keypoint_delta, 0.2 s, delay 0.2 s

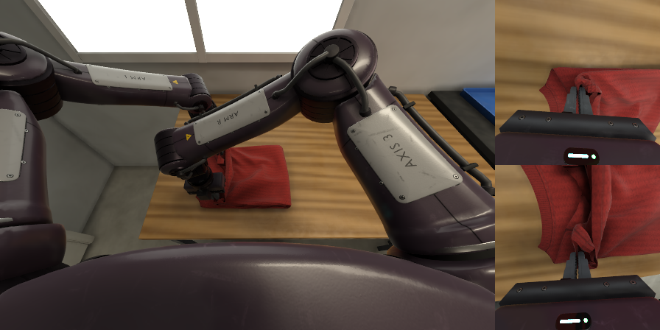R -112 541 216, 12 99 0, 99 -12 0, 4. L -113 540 406, 12 99 0, 99 -12 0, 4. Base. Head 0 57. Camera 593, 0 84 54, 100 0 0

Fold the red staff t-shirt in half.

R496504502487500500478504500 L498504501483503500474499500 B500500500
